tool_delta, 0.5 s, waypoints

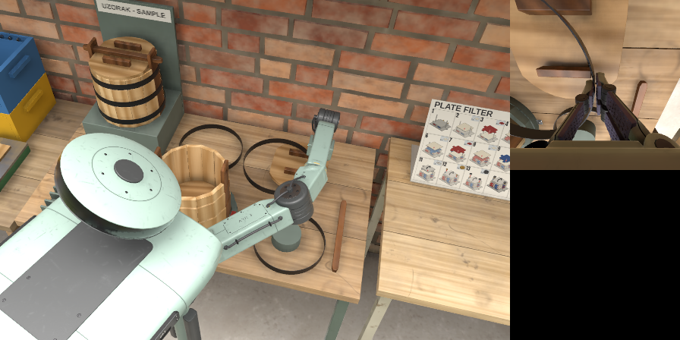R 252 1327 1167, -5 100 -1, 97 5 -22, 3. Base. Camera 1423, 2 75 66, 100 -3 0

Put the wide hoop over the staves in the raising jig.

R478450323500501487497 B500500500
